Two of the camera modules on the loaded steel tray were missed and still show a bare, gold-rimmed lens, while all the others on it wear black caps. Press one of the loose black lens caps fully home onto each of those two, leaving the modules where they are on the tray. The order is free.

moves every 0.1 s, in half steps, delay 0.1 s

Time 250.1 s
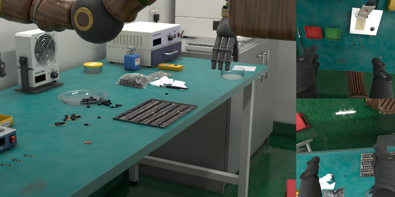C517 R570585653500600500451500413126t500425645i523574647m500574647r477574647e643495623 L406567518500600500549500587126t500576645i523426647m500426647r477426647e479528478

hold
R500504500e500504500 L500504500
R500516500e500518500 L500516500e500518500
R500532500e500532500 L500532500e500532500
R500544500e501552496 L500544500e502542499
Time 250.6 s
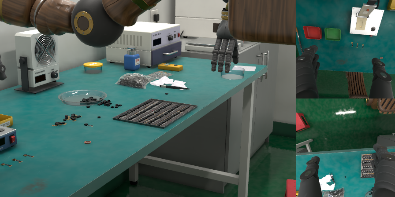C517 R570588653500600500451500413126t500425645i523574647m500574647r477574647e643497623 L406569518500600500549500587126t500576645i523426647m500426647r477426647e479530478

R500554500e503574489 L500552500e502544499
R500548500e502564491 L500548500e502542499
R500538500e500540500 L502538499e500540500
R500536500e501536502 L502536499e500540500
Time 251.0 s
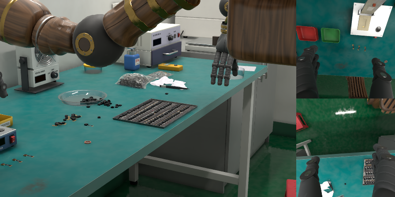C517 R570599654500600500451500413126t500425645i523574647m500574647r477574647e644511621 L406580518500600500549500587126t500576645i523426647m500426647r477426647e479539477

R499540498e500540500 L500538500e500540500
R500536500e499528504 L500536500e498540501
R500524500e497502511 L500524500e498536501
hold
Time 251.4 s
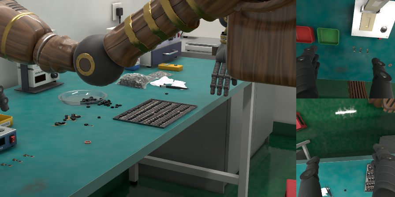C517 R570607654500600500451500413126t500425645i523574647m500574647r477574647e644518622 L406589518500600500549500587126t500576645i523426647m500426647r477426647e479548478

hold
hold
hold
hold
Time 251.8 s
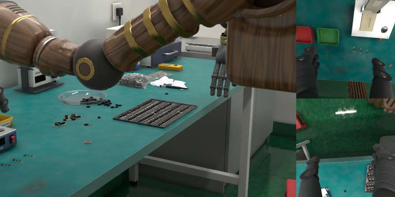C517 R570607653500600500451500413126t500425645i523574647m500574647r477574647e643517623 L406589518500600500549500587126t500576645i523426647m500426647r477426647e479550478

hold
Ri500506498r500506498
Ri500516492r500516492
Ri500516491r500516491
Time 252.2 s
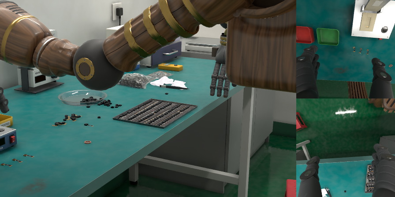C517 R570607653500600500451500413126t500425645i523577646m500574647r477577646e643517623 L406589518500600500549500587126t500576645i523426647m500426647r477426647e479551478

Ri500523485r500523485
Ri500516489r500516489
Ri500512491r500512491
hold
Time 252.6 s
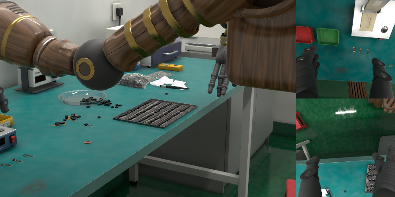C517 R570607653500600500451500413126t500424645i523600632m500574647r477600632e643517623 L406589518500600500549500587126t500576645i523426647m500426647r477426647e479551478

Ri500502498r500502498
R499498502t500505500m500495500
R488492510500502500500t500512500m500488500
R476488517500508500500t500512500
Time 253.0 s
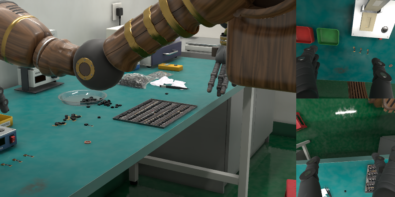C517 R569607654501600500451500413126t500427645i523602629m500571647r477602629e643518623 L406589518500600500549500587126t500576645i523426647m500426647r477426647e479551478

R465490525500520500500t500510499m500490499
R456492529500532500500t500508499m500489499
R449496531501544502500t500506500m500489500
R447498534501552502500t500506500m500488500
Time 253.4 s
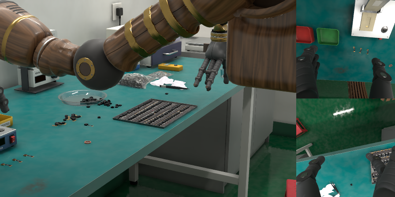C517 R561605660500600499436499424099t500439645i523603629m500556646r477603629e637538618 L406589518500600500549500587126t500576645i523426647m500426647r477426647e479551478

R447498534498554501500t500506500m500487497
R447500534499556502500t500508500m500488494
R449502533501558502500t500508499m500487487
R450502535502558501500t500509500m500488487
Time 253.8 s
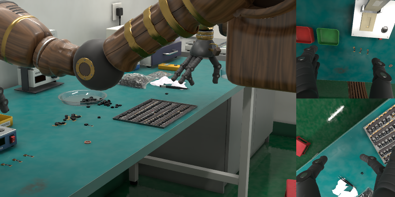C517 R549605667498600498409497458077t500446645i523603629m500540642r477603629e619553615 L406589518500600500549500587126t500576645i523426647m500426647r477426647e479551478

R448504536502556501500t500509497m500489490
R449506533501556502500t500510494m500490495
R449506533501556502500t500510491m500491499
R449506533502554501500t500510488m500488500
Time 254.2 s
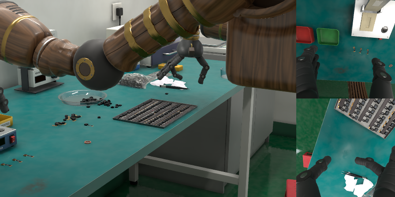C517 R537606675496600499400497501052t500457642i523603629m500527631r477603629e601557615 L406589518500600500549500587126t500576645i523426647m500426647r477426647e479551478

R449510533502550501500t500512489m500489500
R449512533503544503500t500510492m500495500
R458514529502530501500t500508496m500496499
R467516524502518501500t500506499m500498500
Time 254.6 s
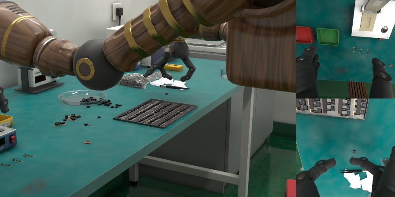C517 R526609682495600501407495537029t500470629i523603629m500516631r477603629e584554615 L406589518500600500549500587126t500576645i523426647m500426647r477426647e479551478

R480514516t500507501
R490512507t500507500
R497508503t500506500
R500504500500500500500t500505500
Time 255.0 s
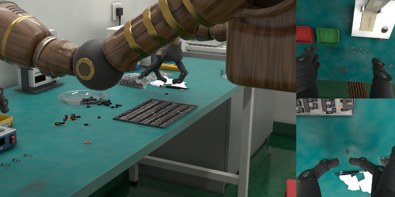C517 R521612685495600502409495542021t500476629i523603629m500515631r477603629e575550615 L406589518500600500549500587126t500576645i523426647m500426647r477426647e479551478

Rt500505500
R499498498t500505500
Rt500502498i500499501m500496498r500499501
R500500500t500502500i500500501m500500499r500500501
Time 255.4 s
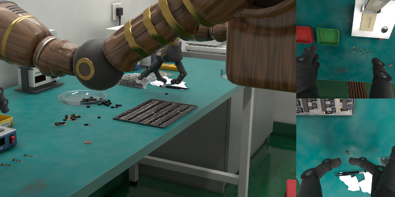C517 R521612685495600502409495542015t500482629i523603629m500515631r477603629e575550615 L406589518500600500549500587126t500576645i523426647m500426647r477426647e479551478

R497510503t500501500m500501500
R493522506m500502501
R493530506t500501500
R495530504i500501499r500501499 L501500498
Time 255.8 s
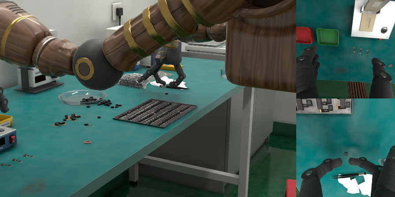C517 R520616686495600502409495542013t500483629i523602630m500514630r477602630e573549615 L406589519500600500549500587126t500576645i523426647m500426647r477426647e479551478

R498522501
R502516501
R503514503 L501498504
R501512504
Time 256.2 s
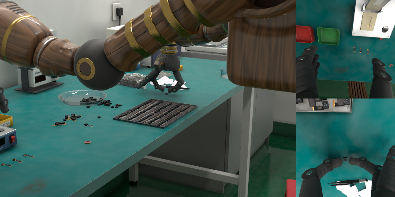C517 R519621686495600502409495542013t500484629i523601630m500515631r477601630e569546615 L406589518500600500548500587126t500576645i523426647m500426647r477426647e479550477

R501506502
hold
hold
R497498497
